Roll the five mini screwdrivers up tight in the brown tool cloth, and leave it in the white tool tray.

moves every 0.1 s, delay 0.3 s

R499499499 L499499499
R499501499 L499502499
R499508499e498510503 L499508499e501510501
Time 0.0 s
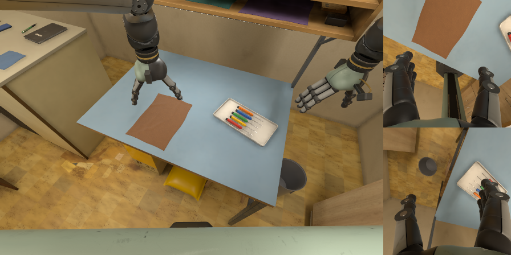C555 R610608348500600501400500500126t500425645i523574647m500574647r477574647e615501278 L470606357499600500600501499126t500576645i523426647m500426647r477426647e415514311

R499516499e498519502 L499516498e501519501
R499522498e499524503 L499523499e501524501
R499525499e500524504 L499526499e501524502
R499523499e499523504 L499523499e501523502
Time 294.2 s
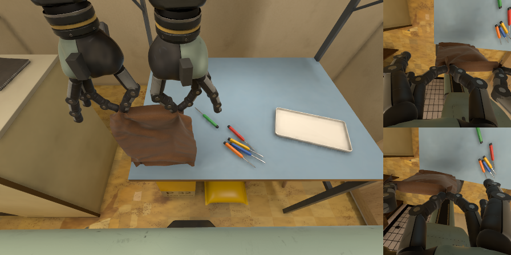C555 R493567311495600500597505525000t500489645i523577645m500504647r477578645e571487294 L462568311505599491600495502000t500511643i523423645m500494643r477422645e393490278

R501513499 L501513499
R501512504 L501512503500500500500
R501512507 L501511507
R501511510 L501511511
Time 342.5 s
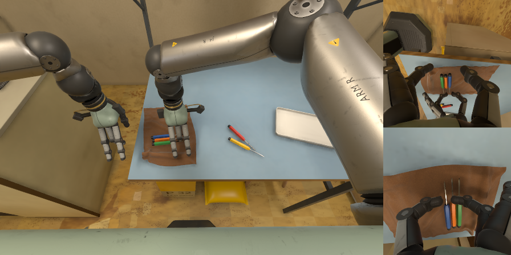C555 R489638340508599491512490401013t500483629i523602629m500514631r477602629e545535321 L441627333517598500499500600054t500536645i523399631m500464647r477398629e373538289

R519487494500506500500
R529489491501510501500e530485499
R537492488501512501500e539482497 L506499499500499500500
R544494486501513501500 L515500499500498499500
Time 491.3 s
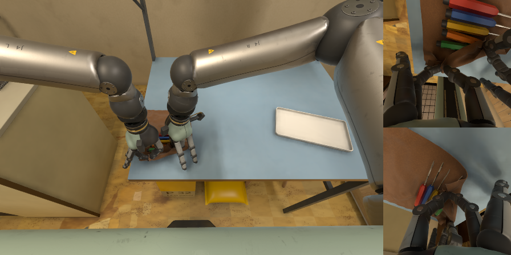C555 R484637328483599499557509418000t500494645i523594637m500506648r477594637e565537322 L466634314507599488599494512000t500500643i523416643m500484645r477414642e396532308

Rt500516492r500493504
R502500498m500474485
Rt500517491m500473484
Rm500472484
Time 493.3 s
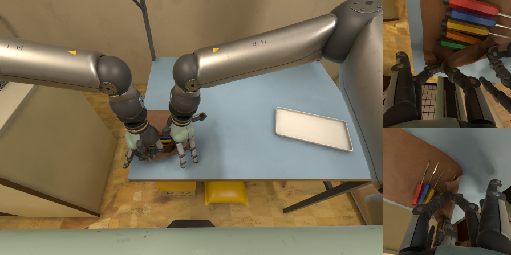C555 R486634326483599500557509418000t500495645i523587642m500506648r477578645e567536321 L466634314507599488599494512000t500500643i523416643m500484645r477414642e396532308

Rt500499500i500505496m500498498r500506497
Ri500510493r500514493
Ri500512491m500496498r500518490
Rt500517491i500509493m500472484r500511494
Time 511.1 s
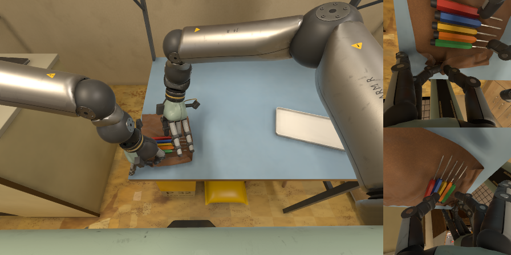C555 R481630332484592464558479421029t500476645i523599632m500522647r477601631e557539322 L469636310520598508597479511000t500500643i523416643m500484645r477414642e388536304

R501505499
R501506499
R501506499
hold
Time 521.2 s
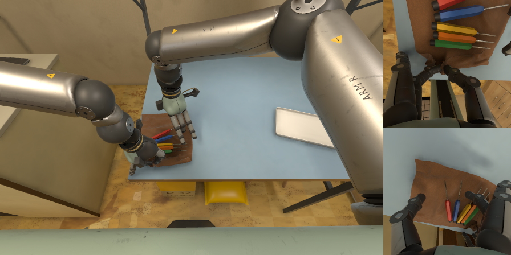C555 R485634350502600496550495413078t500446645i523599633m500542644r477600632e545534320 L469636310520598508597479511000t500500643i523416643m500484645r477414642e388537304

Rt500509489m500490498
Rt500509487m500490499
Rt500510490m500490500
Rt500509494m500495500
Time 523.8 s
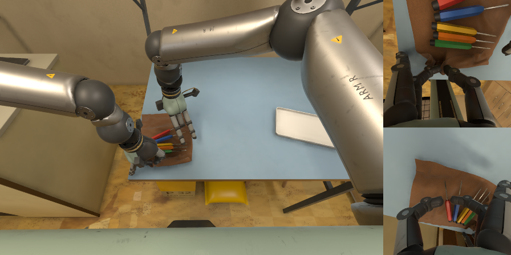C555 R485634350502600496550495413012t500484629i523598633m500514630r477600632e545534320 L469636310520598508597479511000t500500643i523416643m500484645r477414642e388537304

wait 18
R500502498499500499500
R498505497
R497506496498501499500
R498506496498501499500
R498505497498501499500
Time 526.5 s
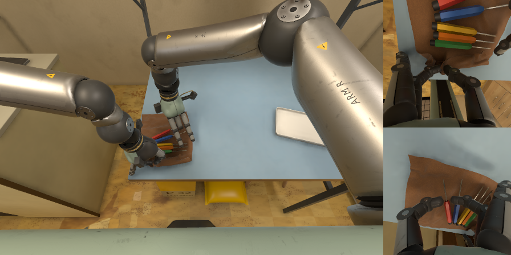C555 R484637348505600492548491413012t500484629i523599633m500514630r477600632e541537320 L469636310520598508597479511000t500500643i523416643m500484645r477414642e388537304

hold
R501499499500500500500
hold
hold
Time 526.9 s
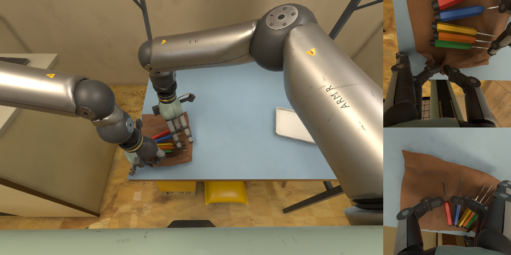C555 R483640347506599490548488413012t500484629i523599633m500514630r477600632e538539320 L469636310520598508597479511000t500500643i523416643m500484645r477414642e388537304

R501501499
R501504499
R501505499499500500500
R501504500
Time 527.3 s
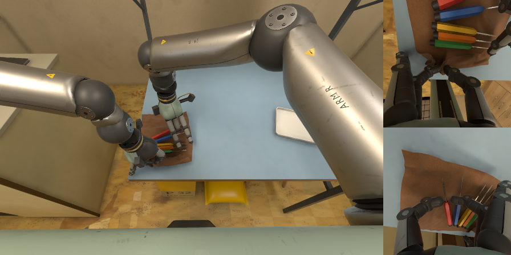C555 R482640348506599490548488413012t500484629i523599633m500514630r477600632e538539320 L469636310520598508597479511000t500500643i523416643m500484645r477414642e388537304

R502503499
R502503498
R501502499
R501502499
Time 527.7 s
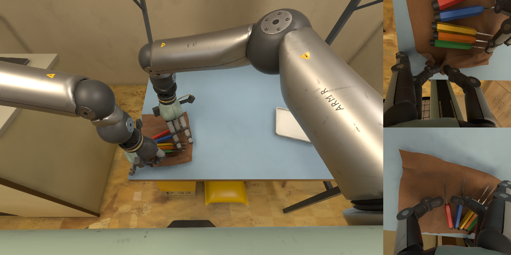C555 R482642348506599489548487413012t500484629i523599633m500514630r477600632e537540320 L469636310520598508597479511000t500500643i523416643m500484645r477414642e388537304

hold
R501500499
hold
hold
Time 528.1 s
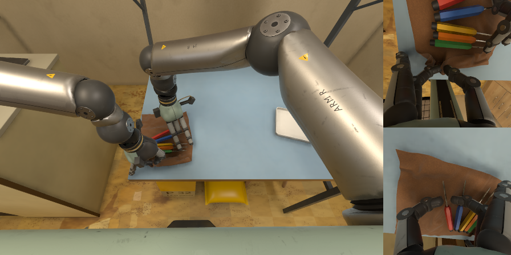C555 R483643348506599489548487413012t500484629i523599633m500514630r477600632e537541320 L469636310520598508597479511000t500500643i523416643m500484645r477414642e388537304

Rt500502500m500498500r500503497
Rt500505500m500495500
hold
R501500499t500504500m500495500
Rt500504500m500495500
Rm500495500
Rt500504500m500495500
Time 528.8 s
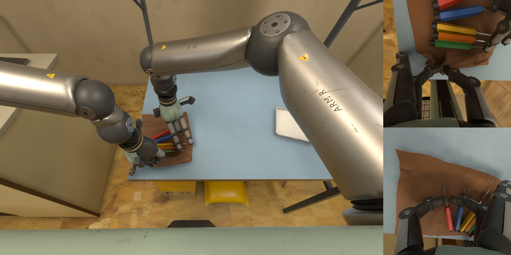C555 R483643348506599489548487413004t500488629i523599633m500510631r477599632e537541320 L469636310520598508597479511000t500500643i523416643m500484645r477414642e388537304

R501500498t500500499i500504497m500497498r500503497
Rt500503498i500501499m500494496r500501500
Rt500503498i500497502m500493496r500497502
Ri500494505m500494497r500495504
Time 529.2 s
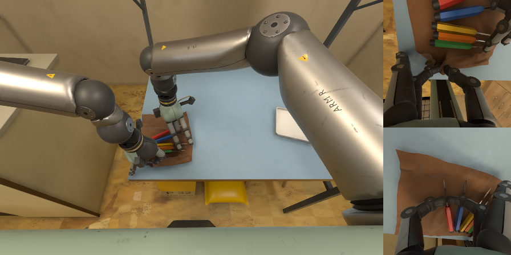C555 R483643348506599489548487413000t500491629i523599633m500506632r477599632e537541320 L469636310520598508597479511000t500500643i523416643m500484645r477414642e388537304

Ri500494505r500494505
Ri500494505r500493505
Rr500495504
hold
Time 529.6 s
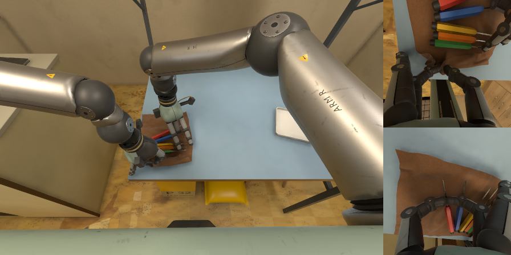C555 R483643348506599489548487413000t500491628i523597634m500505630r477597634e537541320 L469636310520598508597479511000t500500643i523416643m500484645r477414642e388537304

R501499499r500497502
R501497499r500500499
R501495499
R501493499r500499500
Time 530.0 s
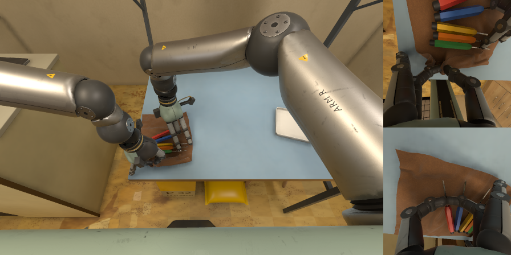C555 R483643348506599489548487413000t500491628i523592638m500505630r477591639e537541320 L469636310520598508597479511000t500500643i523416643m500484645r477414642e388537304

R501492499499501500500r500494503
R501490498497502500500
R501489497495503500500r500494504
R501488497494504501500
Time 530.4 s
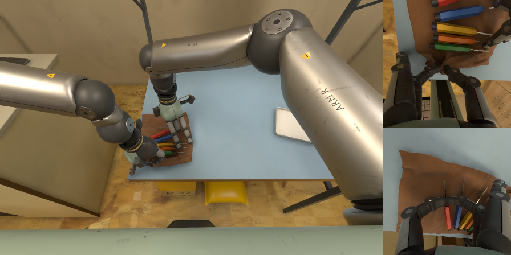C555 R483641348506599489547487413000t500491628i523591638m500504630r477590639e537540320 L469636310520598508597479511000t500500643i523416643m500484645r477414642e388537304

R501488498495504501500e496495498
R502491498497503500500
R501496498
Rr500501499
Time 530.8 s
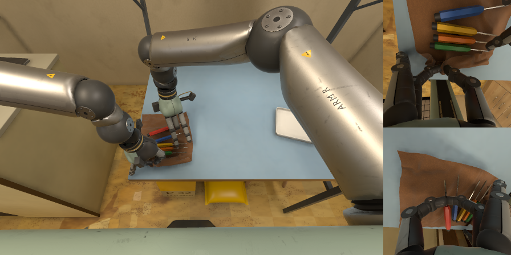C555 R482637347504598481543481412000t500491628i523591638m500504630r477583643e536539319 L469636310520598508597479511000t500500643i523416643m500484645r477414642e388537304

hold
R502499499499500500500
R503498503495500499500r500499500e483501495
R505498508491501497500
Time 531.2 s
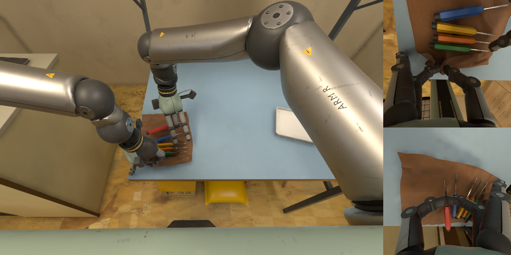C555 R482635347504598479542479411000t500491628i523591638m500504630r477583643e536537319 L469636310520598508597479511000t500500643i523416643m500484645r477414642e388536304

R504496512491502496500e454510483 L502500501499500502500
R501495510493501497500e466497485 L504501503497500505500
R502495505e485490491 L505500503
R506498498499500499500
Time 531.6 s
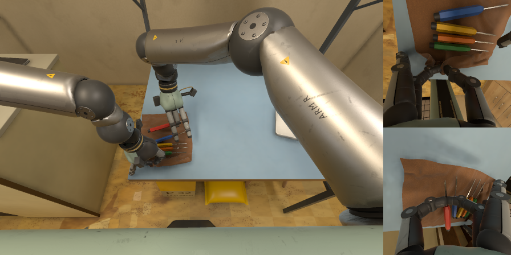C555 R484635349507595470540470413000t500491628i523591639m500504630r477582643e528539317 L469636310520598507597480511000t500500643i523416643m500484645r477414642e388537304

R503499497
hold
hold
hold
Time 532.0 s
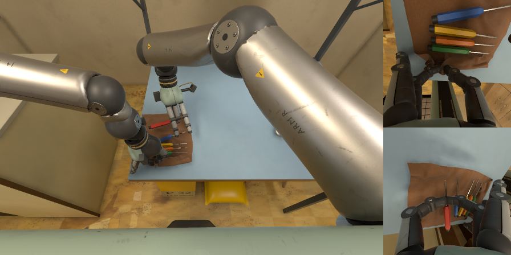C555 R484634351509593466539465415000t500491628i523591639m500504630r477582643e520537313 L470637312515599505598484511000t500500643i523416643m500484645r477414642e392535307

hold
hold
hold
hold
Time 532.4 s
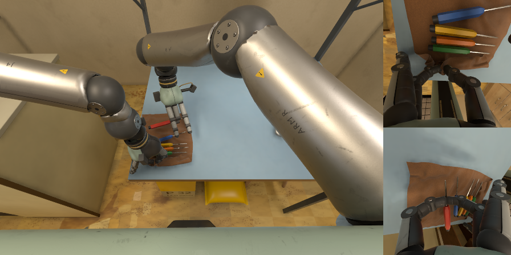C555 R484634351509593466539465415000t500491628i523591639m500504630r477582643e520537313 L470637311516599505598484511000t500500643i523416643m500484645r477414642e393535307

R501500498 L503500501499500503500
L506501503498500505500
R502499498 L507501505497500506500
L506501505497500506500
L504500505499500504500
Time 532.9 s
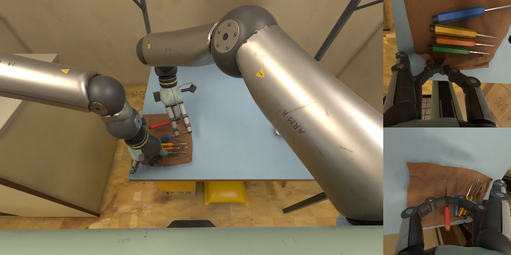C555 R484634351509594466539465415000t500491628i523591639m500504630r477582643e521537313 L471637312514599504598486511000t500500643i523416643m500484645r477414642e394535308

L503500504500500502500
L502501504
L502501504500500501500
L501500504
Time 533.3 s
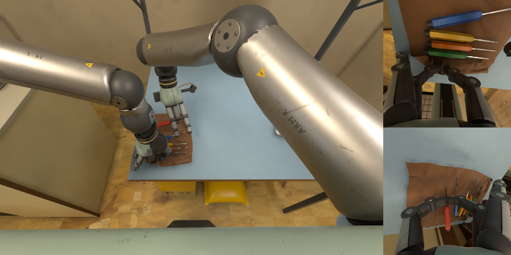C555 R484634351509593466539465415000t500491628i523591639m500504630r477582643e520536313 L472638314506600501599494512000t500500643i523416643m500484645r477414642e402534312

L501500503500500501500
L501500502
L501499502
hold
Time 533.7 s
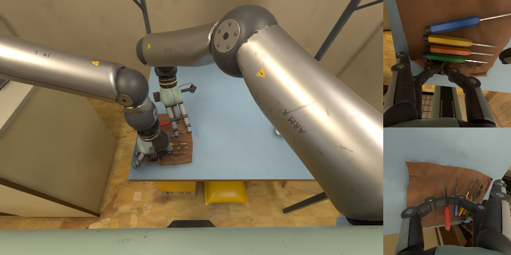C555 R484634351509593466539465415000t500491628i523591639m500504630r477582643e520536313 L473638316505600501599495512000t500500643i523416643m500484645r477414642e404534313

hold
hold
hold
hold
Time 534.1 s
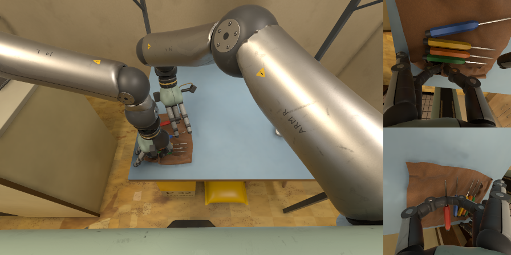C555 R484634351509594466539465415000t500491628i523591639m500504630r477582643e520536313 L473638317505600501599495512000t500500643i523416643m500484645r477414642e404534313

L501500500
L501500501
hold
L502499501
L502499501500500499500
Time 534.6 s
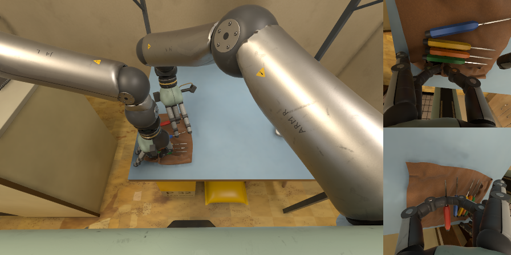C555 R484634351509594466539465415000t500491628i523591639m500504630r477582643e520536313 L473638318505600501599495512000t500500643i523416643m500484645r477414642e404534314

L502499501
hold
hold
hold
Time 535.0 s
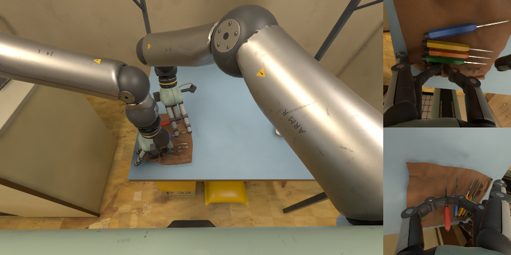C555 R484634351509594466539465415000t500491628i523591639m500504630r477582643e520536313 L473638318505600500599495512000t500500643i523416643m500484645r477414642e404534313

L500499497
L499498494
L498498493501500500500
R502499497500501500500 L498498493502500499500
R503499489499506501500 L496498493503500498500
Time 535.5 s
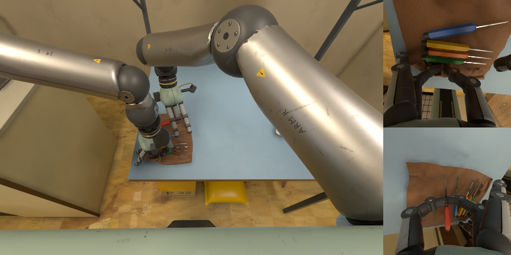C555 R484634351509593466539465415000t500491628i523591639m500504630r477582643e520536313 L473638318505600500599495512000t500500643i523416643m500484645r477414642e404534313

R504497481498510501500 L494497493504500497500
R504496477498511501500 L493497493505500497500
R504496476497512500500 L493498493505501497500
R503498477496510500500 L493498493505501497500
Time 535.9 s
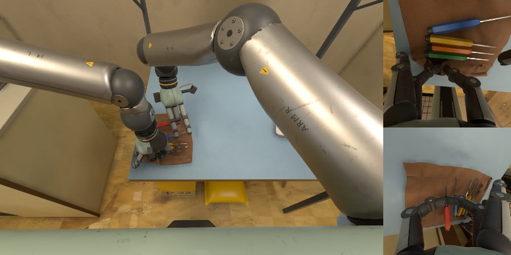C555 R484634350509593465537465414000t500491628i523591639m500504630r477582643e523536314 L472638316507600502599493512000t500500643i523416643m500484645r477414642e401534312

R503499477494509499500 L493498493504500497500
R503500477493508499500 L496499495502500498500
R503501477493508500500 L500499498501500499500
R504502478494507500500
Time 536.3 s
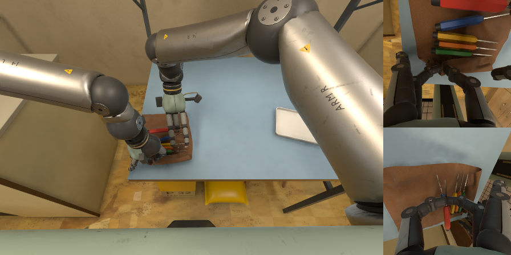C555 R485633340501592460521461410000t500491628i523591639m500504630r477582643e536534318 L468637313512599510599487510000t500500643i523416643m500484645r477414642e393535308

R504502480495506499500 L502499499
R503502485497504499500
R501503489
R501504491
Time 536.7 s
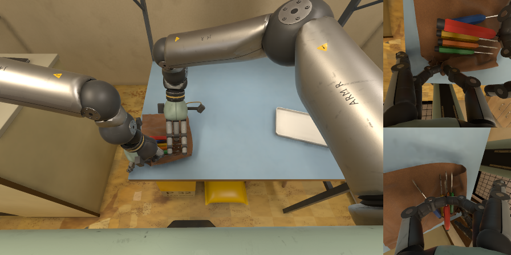C555 R486634331497588453511453412000t500491628i523591639m500504630r477582643e544537321 L468637313514598512598485510000t500500643i523416643m500484645r477414642e391536306

R502504492
R502502495
hold
hold
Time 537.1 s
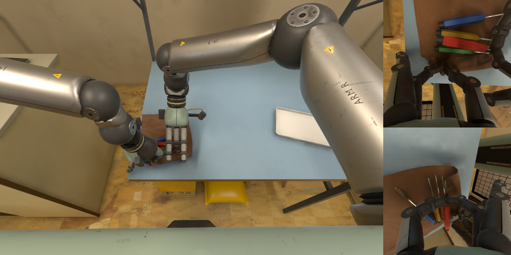C555 R486635325496586450506450414000t500491628i523591639m500504630r477582643e547539322 L467637312514598512598485510000t500500643i523416643m500484645r477414642e391536306

hold
R501501499500497499500
R501503499500495497500
R500504499500495496500
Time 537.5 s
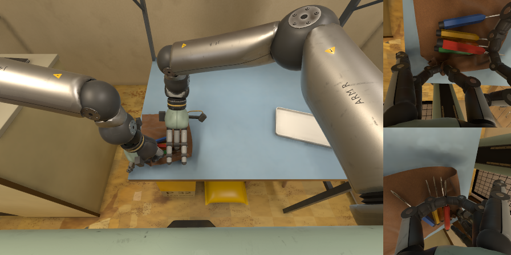C555 R487636324496586450506450414000t500491628i523591639m500504630r477582643e548540322 L467637312514598512598485510000t500500643i523416643m500484645r477414642e391536306

R500503500501496496500
R501502499501497497500
R501502499
R501502499500500499500
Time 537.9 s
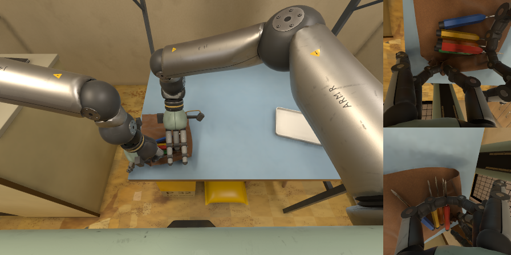C555 R487638324503586449510449414000t500491628i523591639m500504630r477582643e542540321 L467637312514598512598485510000t500500643i523416643m500484645r477414642e391536306

R501503499
R501501499501500499500
R501500499
hold
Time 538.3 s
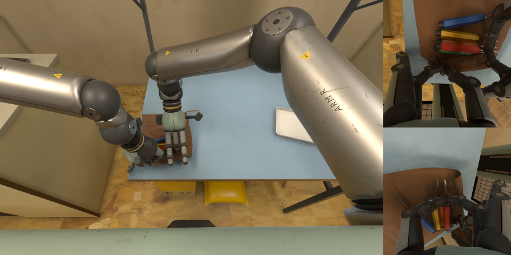C555 R487639324506586450510449414000t500491628i523591639m500504630r477582643e538540320 L467637312514598512598485510000t500500643i523416643m500484645r477414642e391536306

hold
Rm500496498
Rt500501500m500498499
Rt500499500m500501500
hold
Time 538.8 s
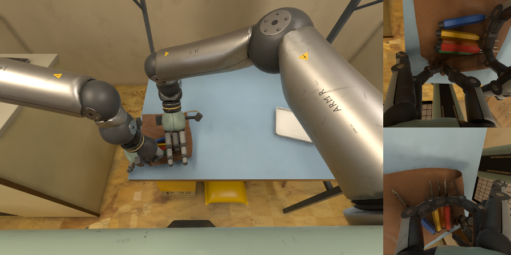C555 R487639324506587450509450414000t500491628i523591639m500504630r477582643e537540320 L467637312514598512598485510000t500500643i523416643m500484645r477414642e391536306

Rm500501500
Rt500498500m500502500
Rt500497500m500503500
Rt500494500i500503498m500508500r500505497
Rt500493500i500506495m500508500r500512493
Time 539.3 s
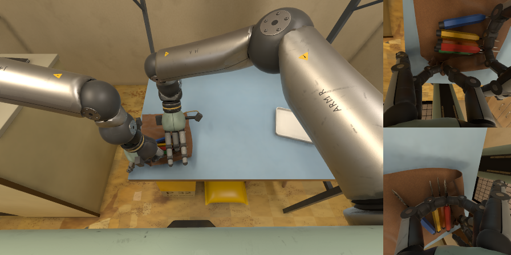C555 R487639324507587450509450414000t500490629i523591639m500505630r477582643e537540320 L467637312514598512598485510000t500500643i523416643m500484645r477414642e391536306

Rt500495500i500509493r500516490
Rr500514491
Ri500507494r500510493
Rr500506495
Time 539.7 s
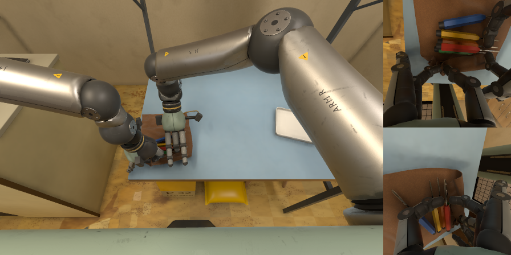C555 R487639324507587450509450414007t500486629i523593637m500511630r477586641e537540320 L467637312514598512598485510000t500500643i523416643m500484645r477414642e391536306

R501498499i500503497
R501497499i500504496
Ri500504496r500502498
R501498499
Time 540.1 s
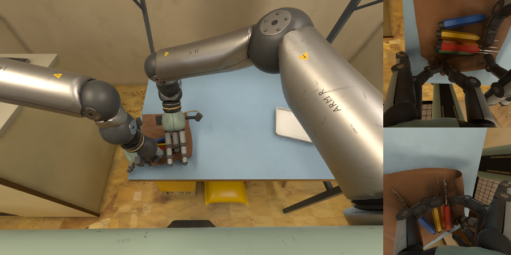C555 R487639324507587450509450414013t500484628i523599633m500514631r477601631e537540320 L467637312514598512598485510000t500500643i523416643m500484645r477414642e391536306

R501497500t500501500
R501497500r500503497
R501496499
R501494500
